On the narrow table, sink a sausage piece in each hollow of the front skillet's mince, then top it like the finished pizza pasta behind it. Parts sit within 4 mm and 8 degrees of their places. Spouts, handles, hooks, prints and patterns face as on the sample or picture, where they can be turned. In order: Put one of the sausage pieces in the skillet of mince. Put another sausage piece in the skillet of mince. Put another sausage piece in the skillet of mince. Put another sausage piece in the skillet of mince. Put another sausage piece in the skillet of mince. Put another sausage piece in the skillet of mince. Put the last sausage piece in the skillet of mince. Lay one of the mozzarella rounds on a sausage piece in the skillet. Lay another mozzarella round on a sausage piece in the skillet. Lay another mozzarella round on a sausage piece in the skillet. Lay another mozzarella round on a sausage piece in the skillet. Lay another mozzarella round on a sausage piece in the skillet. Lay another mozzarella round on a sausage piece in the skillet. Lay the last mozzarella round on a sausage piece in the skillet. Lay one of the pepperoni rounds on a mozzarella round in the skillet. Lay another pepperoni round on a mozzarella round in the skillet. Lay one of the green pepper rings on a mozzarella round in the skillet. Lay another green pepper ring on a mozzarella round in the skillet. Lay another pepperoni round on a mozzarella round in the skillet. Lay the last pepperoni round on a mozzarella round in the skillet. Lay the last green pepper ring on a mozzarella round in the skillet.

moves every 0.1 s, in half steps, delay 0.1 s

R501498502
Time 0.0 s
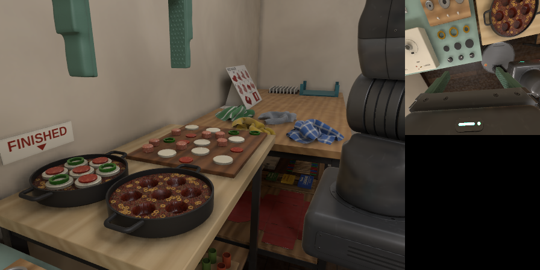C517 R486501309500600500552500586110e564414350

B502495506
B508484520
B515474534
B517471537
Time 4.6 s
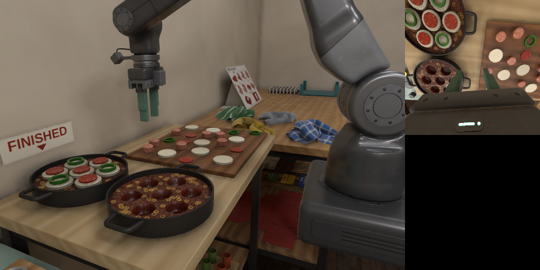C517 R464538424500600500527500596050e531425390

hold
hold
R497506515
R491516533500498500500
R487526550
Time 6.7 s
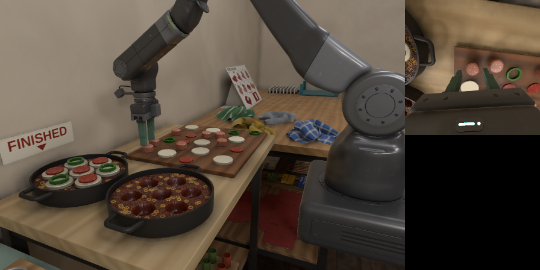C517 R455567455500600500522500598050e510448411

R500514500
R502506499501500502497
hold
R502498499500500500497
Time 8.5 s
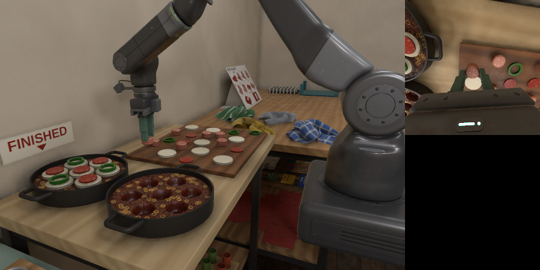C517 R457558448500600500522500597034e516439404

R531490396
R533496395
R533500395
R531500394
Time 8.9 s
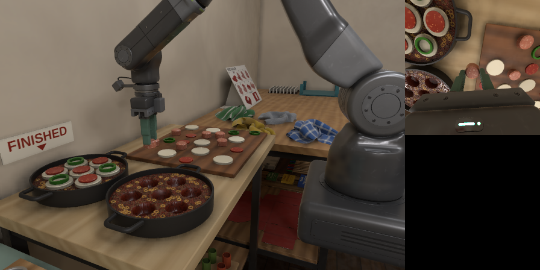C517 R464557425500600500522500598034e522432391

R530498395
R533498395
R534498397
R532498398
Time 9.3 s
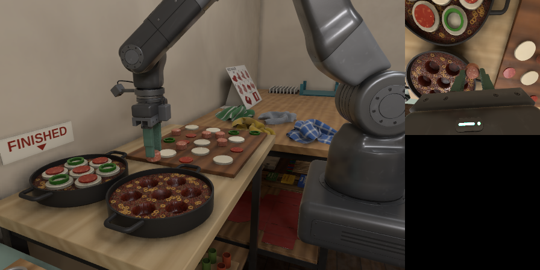C517 R470557401500600500522500597034e527427379

R527502407
R525506420
R518512443
R512514467
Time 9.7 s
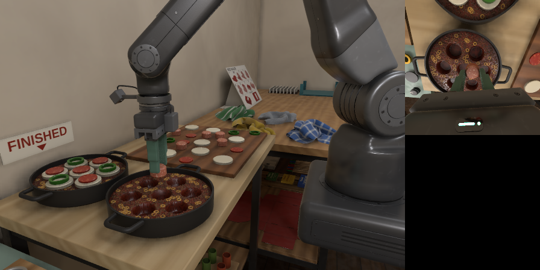C517 R476558382500600501522499598034e530425371

R506510485
R503502495
hold
hold
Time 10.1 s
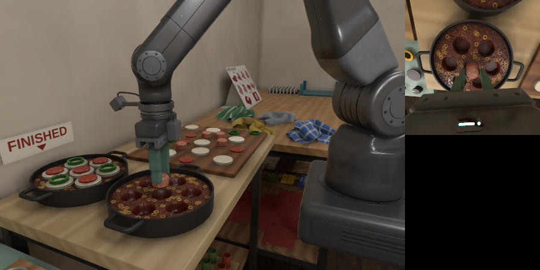C517 R477560379500600500522500598034e530426370

hold
hold
R503498503
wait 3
R502514496
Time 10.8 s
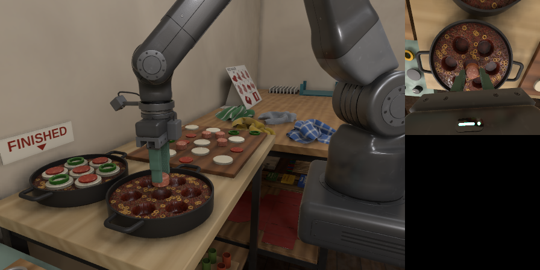C517 R477560379500600500522500597034e530426370

R502530493
R502534493
R502530499
R503526500
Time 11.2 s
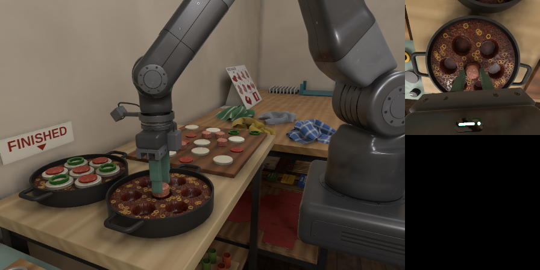C517 R477567378500600500522500598034e524429368

R503520500500500500508
R503510500
hold
hold
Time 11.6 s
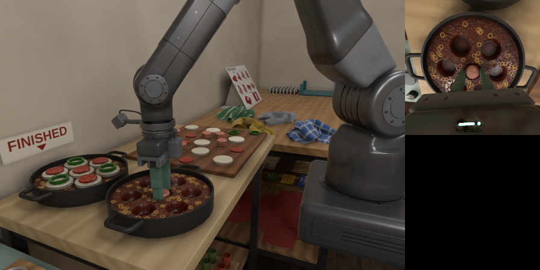C517 R477569378500600500522500598037e522430368

hold
hold
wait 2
R501490502
R502476506500500500507
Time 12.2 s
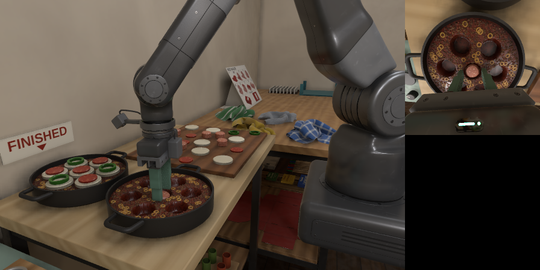C517 R477569378500600500522500598042e523430368

R503464526
R505464553
R506474576
R505486591
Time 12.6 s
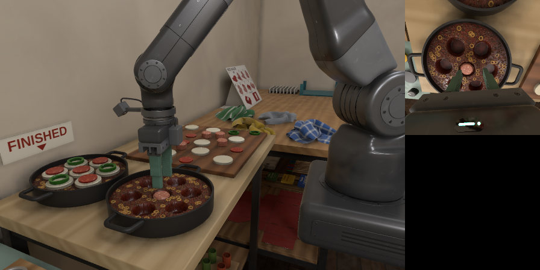C517 R477562386500600500522500598049e528427374

R506494599
R507498600
R506500599
R506500599
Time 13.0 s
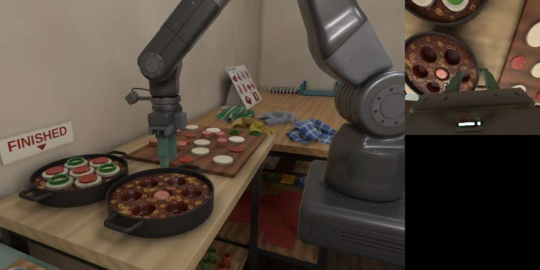C517 R478561408500600499522501598049e527427386

R508500597
R508500597
R508498597
R508498597
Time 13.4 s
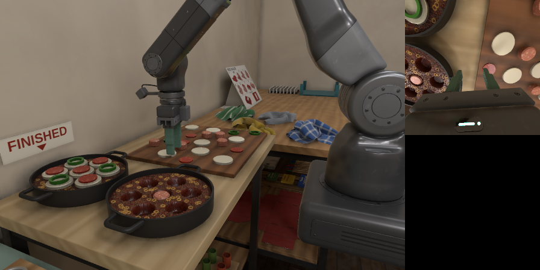C517 R480561430500600499522501598049e526430398

R505500597
R505500594
R506504586
R506508573
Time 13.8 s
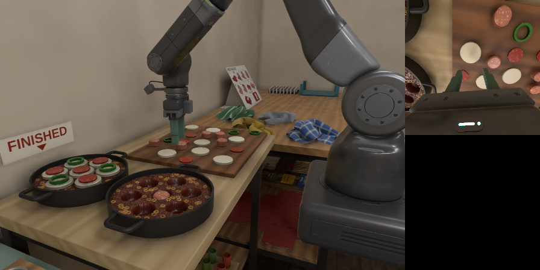C517 R481561451500600499522501598049e525434410

R504514551
R504516530
R503510513
hold
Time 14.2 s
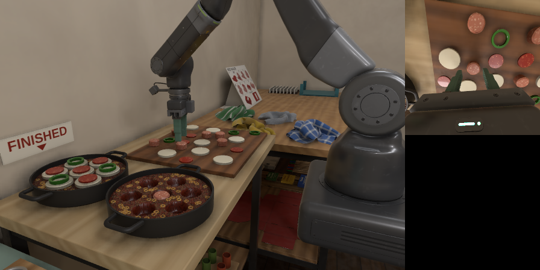C517 R481565461500600500522500598049e524438415

hold
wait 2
R500498497
R501498494
hold
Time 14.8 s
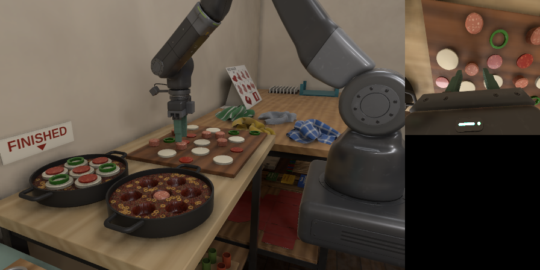C517 R481565461500600500522500598049e523438415

hold
hold
R502508499500500500497
R502518499500500500496
R502520499
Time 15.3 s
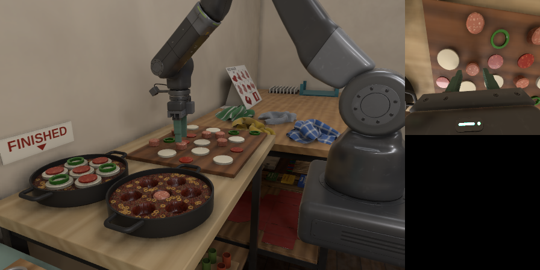C517 R481566461500600500522500598049e522439415

R503514497
hold
R502500499501500502497
hold
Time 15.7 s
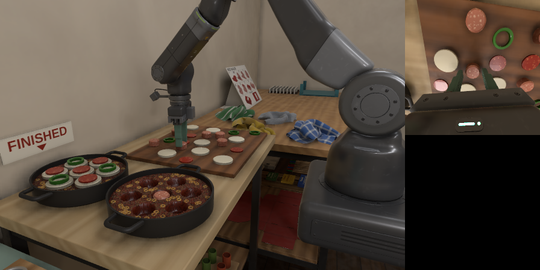C517 R482569461500600500522500598042e522439416

R500498500500500500497
hold
R502498499500500500497
hold
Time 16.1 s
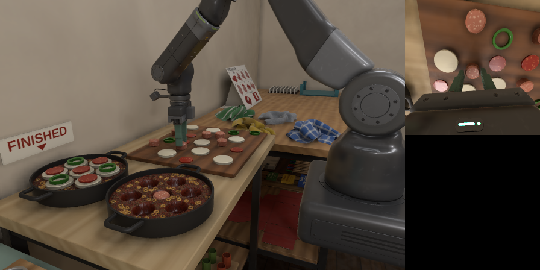C517 R481569461500600500522500598036e522440416

R502498499500500500497
hold
R502500499
hold
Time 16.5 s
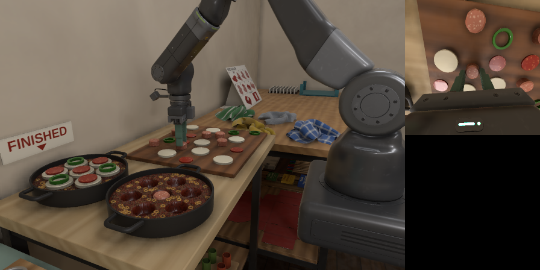C517 R481569461500600500522500598034e522440416

hold
R502484499
R502468496
R502454477
R504450455
R505460428
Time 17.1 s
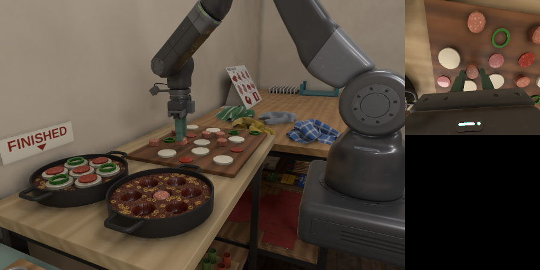C517 R482561458500600500522500598034e526434411

R506478407
R506490397
R506496397
R507498396
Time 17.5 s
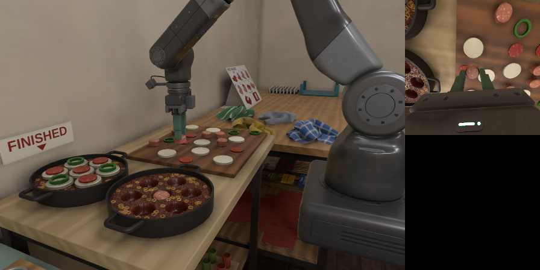C517 R483557437500600500522500598034e530428398

R507498396
R507498398
R507500398
R507498398
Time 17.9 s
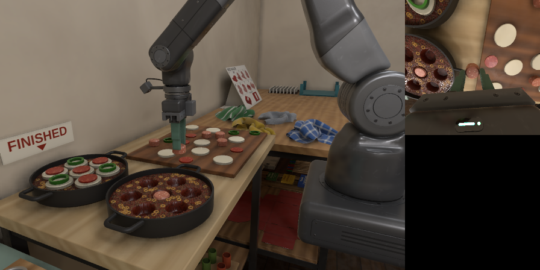C517 R484557415500600501522499597034e533424386

R507498398
R508498397
R506500397
R506500397
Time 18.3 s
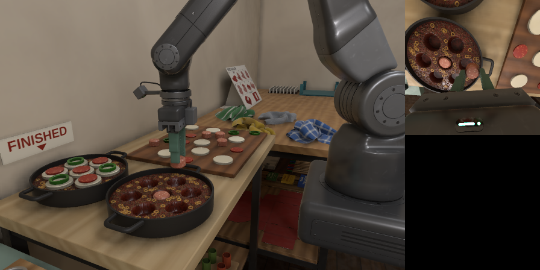C517 R485557392500600501522499598034e536422375

R505502400
R506506410
R506512425
R504518448
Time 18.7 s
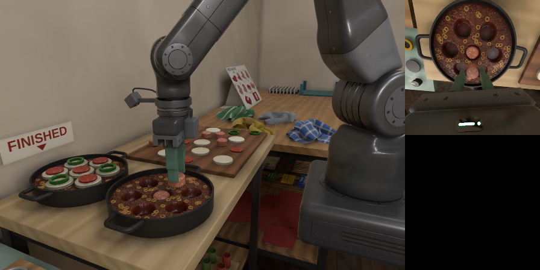C517 R486558370500600501522499598034e537423365

R501522470
R501514489
hold
hold
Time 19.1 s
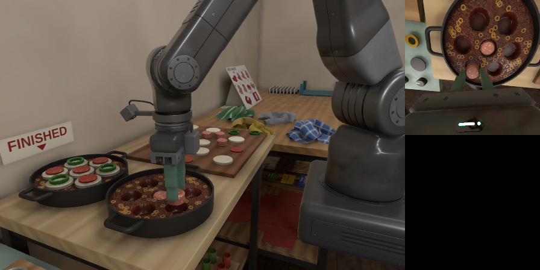C517 R486562364500600500522500598034e534424362

hold
hold
R503498503
hold
R503500503
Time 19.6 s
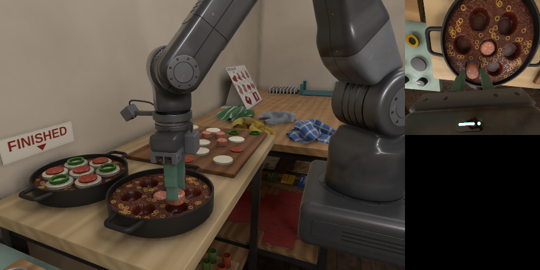C517 R486562365500600500522500598034e534424362

hold
hold
R501498502
R501508502
R500524500
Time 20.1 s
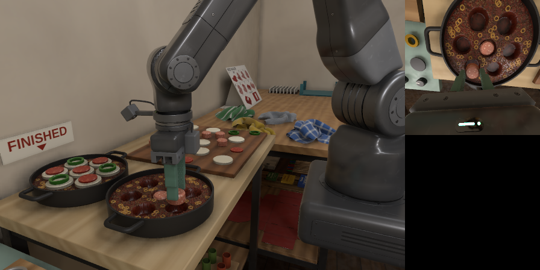C517 R486563365500600500522500598034e533425362

R500532500
R500528500
R503518500500500500508
hold
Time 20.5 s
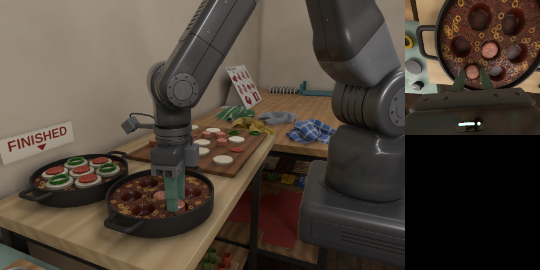C517 R486569365500600500522500598034e528428361

hold
hold
hold
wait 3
R501484502
